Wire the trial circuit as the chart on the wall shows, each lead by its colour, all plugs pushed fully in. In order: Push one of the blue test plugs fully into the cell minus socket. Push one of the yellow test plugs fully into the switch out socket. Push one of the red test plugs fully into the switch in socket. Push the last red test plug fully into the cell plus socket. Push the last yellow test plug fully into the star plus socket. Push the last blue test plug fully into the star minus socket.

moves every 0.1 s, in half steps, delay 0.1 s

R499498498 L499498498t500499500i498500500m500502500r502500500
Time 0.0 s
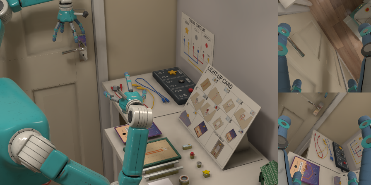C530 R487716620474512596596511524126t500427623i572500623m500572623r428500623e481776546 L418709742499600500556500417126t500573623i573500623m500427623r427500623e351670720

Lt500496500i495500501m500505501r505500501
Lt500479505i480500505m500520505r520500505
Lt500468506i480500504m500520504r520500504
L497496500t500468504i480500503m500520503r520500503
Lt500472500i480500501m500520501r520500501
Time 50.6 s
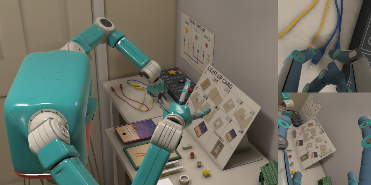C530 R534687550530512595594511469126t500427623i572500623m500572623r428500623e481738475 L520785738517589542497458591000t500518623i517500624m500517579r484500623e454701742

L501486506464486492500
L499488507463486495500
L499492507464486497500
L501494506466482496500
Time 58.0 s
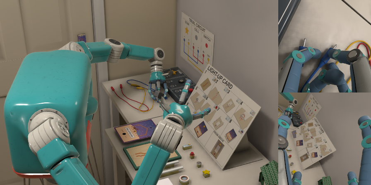C530 R534687550530512595594511469126t500427623i572500623m500572623r428500623e481738476 L520792742505577436506436424000t500518623i516500624m500517579r483500623e466724732

hold
Li497500500r502500500
Li489500497r512500497
Li489500497
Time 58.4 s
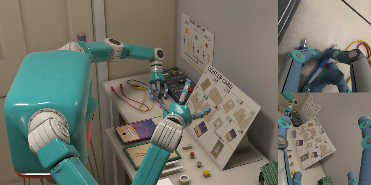C530 R534687550530512595594511469126t500427623i572500623m500572623r428500623e481738476 L520792742505577436506436424000t500518623i515500623m500517579r484500624e466724732

Li488500496r512500496
Li488500496r513500495
Li487500495r513500494
Li487500494
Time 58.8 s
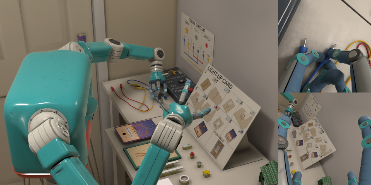C530 R534687550530512595594511469126t500427623i572500623m500572623r428500623e481738476 L520792742505577436506436424000t500518623i509500623m500517579r490500623e466724732

Li487500493
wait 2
L497486499
L497472499
L497466499
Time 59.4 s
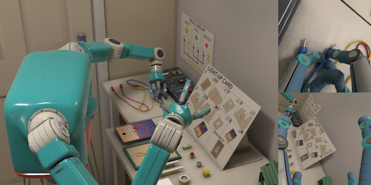C530 R534687550530512595594511469126t500427623i572500623m500572623r428500623e481738476 L520790742505577436506436424000t500518623i505500622m500517579r494500622e464722734

L499466498e485472515
L500478500
hold
hold
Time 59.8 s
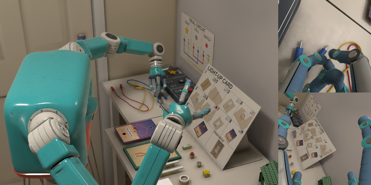C530 R534687550530512595594511469126t500427623i572500623m500572623r428500623e481738476 L520785742505577436506436424000t500518623i504500621m500517579r495500621e463719736

L497498499i508500502r492500502
Li509500501r490500501
Li510500502r490500502
Li508500501r493500501
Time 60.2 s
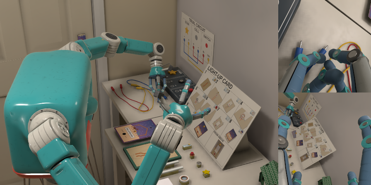C530 R534687550530512595594511469126t500427623i572500623m500572623r428500623e481738476 L520785742505577436506436424000t500518623i510500622m500517579r489500622e462719736

hold
hold
hold
hold
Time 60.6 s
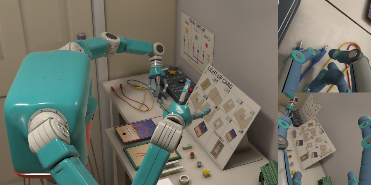C530 R534687550530512595594511469126t500427623i572500623m500572623r428500623e481738476 L520786742505577436506436424000t500518623i516500623m500517579r484500623e462719736

hold
L498506501500496500500
L497518499500490500500
L497528499502486499500
L497530499502484499500
L498522501
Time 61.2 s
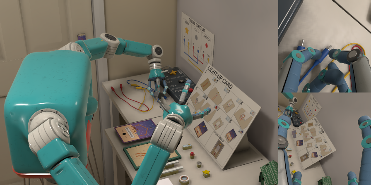C530 R534687550530512595594511469126t500427623i572500623m500572623r428500623e481738476 L519790742510577437512436424000t500518623i516500623m500517579r484500623e460721737

L499512498
L500504500
Li501500501
Li502500501
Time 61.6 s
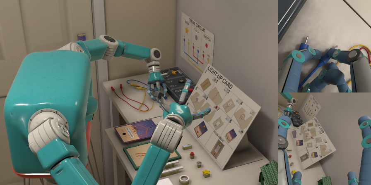C530 R534687550530512595594511469126t500427623i572500623m500572623r428500623e481738476 L519793742512577437514436424000t500518623i516500623m500517579r484500623e460722736

Li502500502r499500501
Li503500502
L500500500498498501500i504500502
L500498500i505500502
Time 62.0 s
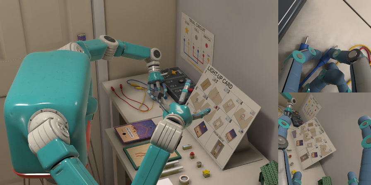C530 R534687550530512595594511469126t500427623i572500623m500572623r428500623e481738476 L519793742512577437514436425000t500518623i516500623m500517579r483500623e460722736

Li506500502
L499498498i507500501
L499498498
Li504500500r500500499
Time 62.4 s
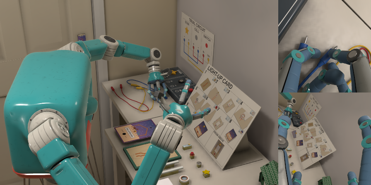C530 R534687550530512595594511469126t500427623i572500623m500572623r428500623e481738476 L520792742512576437515436425000t500518623i520500624m500517579r483500624e460722736

Li501500500
Li497500500
Li493500499
Li499500499r508500500
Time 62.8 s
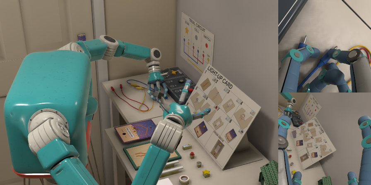C530 R534687550530512595594511469126t500427623i572500623m500572623r428500623e481738476 L520793742512576437515436425000t500518623i518500624m500517579r483500623e460722736

Li491500499r511500498
Li489500498r511500497
Lr511500496
Li488500496r513500494
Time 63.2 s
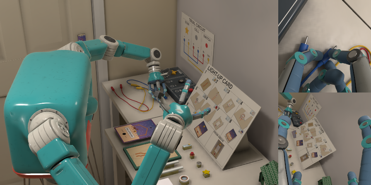C530 R534687550530512595594511469126t500427623i572500623m500572623r428500623e481738476 L520793742512576437515436425000t500518623i512500624m500517579r491500622e460722736

Li487500495
Li487500494
hold
hold
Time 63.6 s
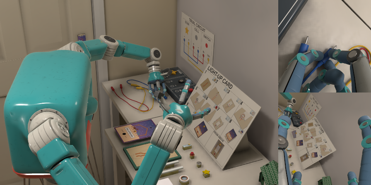C530 R534687550530512595594511469126t500427623i572500623m500572623r428500623e481738476 L520792742512576437515436425000t500518623i512500624m500517579r492500623e460722736

hold
L497486499
L497472499
L500464500
L500466500
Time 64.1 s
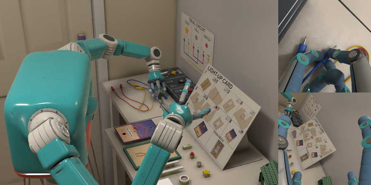C530 R534687550530512595594511469126t500427623i572500623m500572623r428500623e481738476 L519789742512577437515436425000t500518623i512500624m500517579r492500623e458719738

L500476500
hold
hold
L498498501
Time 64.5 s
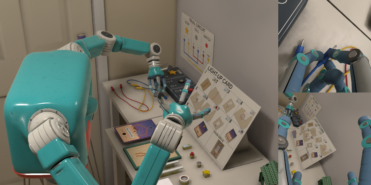C530 R534687550530512595594511469126t500427623i572500623m500572623r428500623e481738476 L520786742512576437515436425000t500518623i512500624m500517579r492500623e457717739

L498496501
L498492505505502497500
L499484512513504495500
L499476519521506493500
L498470522527508490500
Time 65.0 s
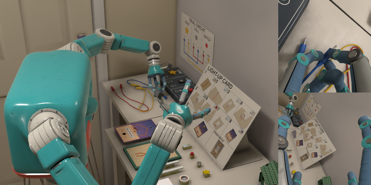C530 R534687550530512595594511469126t500427623i572500623m500572623r428500623e481738476 L520783744513581443511442419000t500518623i512500624m500517579r492500623e455713740

L500468525530510488500
L500468525530510488500
L500474521523508492500
L499480514517506493500
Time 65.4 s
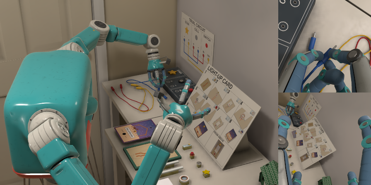C530 R534687550530512595594511469126t500427623i572500623m500572623r428500623e481738476 L520777750516590460501459409000t500518623i512500624m500517579r492500623e450705743

L499488507
L498494501504502498500
hold
hold
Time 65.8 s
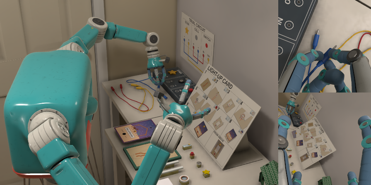C530 R534687550530512595594511469126t500427623i572500623m500572623r428500623e481738476 L520776750517592464498463407000t500518623i512500624m500517579r492500623e448703743

L499496507504500500500
L500496513508502498500
L501492522513504495500
L500490530520506491500
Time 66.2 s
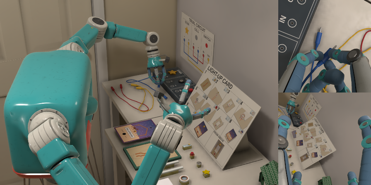C530 R534687550530512595594511469126t500427623i572500623m500572623r428500623e481738476 L521776753518593469497469405000t500518623i512500624m500517579r492500623e448702743

L500490538527510490500
L500488546531510490500
L502488549533510489500e489476501
L502488549532510487500e489474501
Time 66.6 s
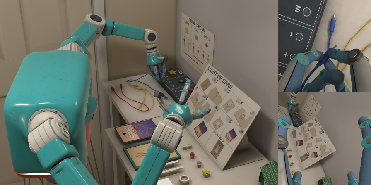C530 R534687550530512595594511469126t500427623i572500623m500572623r428500623e481738476 L521774763523596488488491401000t500518623i512500624m500517579r492500623e445698744

L502488546532512487500
L500488550533510489500
L500488550533510489500
L500488550532510487500
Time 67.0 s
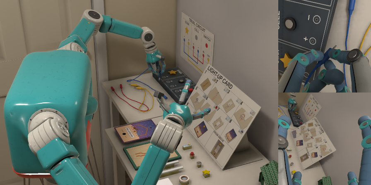C530 R534687550530512595594511469126t500427623i572500623m500572623r428500623e481738476 L522771774532594509480515403000t500518623i512500624m500517579r492500623e443694744

L501488547532510487500
L502488549532510487500
L502490549533510489500
L501490547533510489500
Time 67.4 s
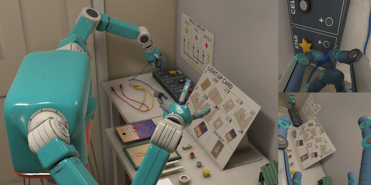C530 R534687550530512595594511469126t500427623i572500623m500572623r428500623e481738476 L523769785541587527475540412000t500518623i512500624m500517579r492500623e441692744

L500494546532510487500
L498500542532510487500
L498510535533510489500
L500518525533510489500
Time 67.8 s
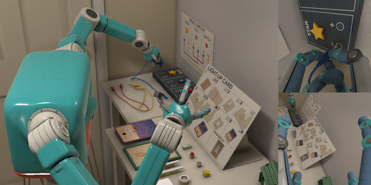C530 R534687550530512595594511469126t500427623i572500623m500572623r428500623e481738476 L523769794551575543473561426000t500518623i512500624m500517579r492500623e439693744

L501524518530510488500
L501524511525508491500
L499518507519506492500
L500508504513504495500
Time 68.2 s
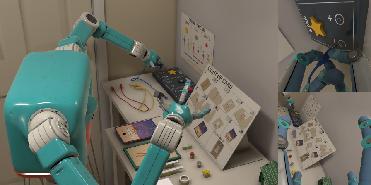C530 R534687550530512595594511469126t500427623i572500623m500572623r428500623e481738476 L523775797558563552473575439000t500518623i512500624m500517579r492500623e438700745

L499502503
hold
hold
hold
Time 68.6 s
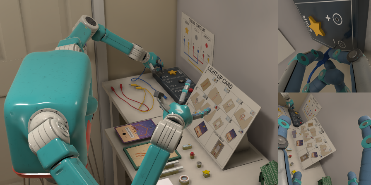C530 R534687550530512595594511469126t500427623i572500623m500572623r428500623e481738476 L523775797559561553473577442000t500518623i512500624m500517579r492500623e437702745

hold
L496500500501500502500
L493504499502500504500
L495508498503500505500
L497510499
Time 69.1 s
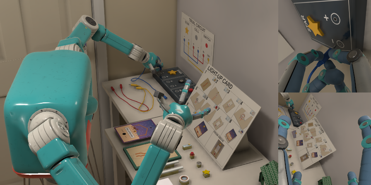C530 R534687550530512595594511469126t500427623i572500623m500572623r428500623e481738476 L522776797558561554472577443000t500518623i512500624m500517579r492500623e437702745

L498508501
L498506501
hold
hold
